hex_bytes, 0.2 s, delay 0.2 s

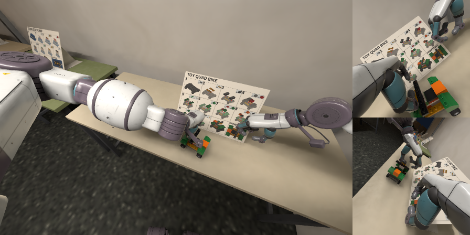R 333 477 277, 0 100 1, -83 0 55, 11, tips 24 36 133, 26 80 135, 8 55 93. L 96 499 332, 10 98 14, -57 18 -81, 21, tips 24 -30 131, 25 -88 135, 9 -54 93. Base. Head 6 51. Camera 606, 0 77 63, 100 0 0

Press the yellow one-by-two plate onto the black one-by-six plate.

800800800800800800E808008008008008008008008008008037FA7CC800800800CC380880F80C800800800800800800800800800800800
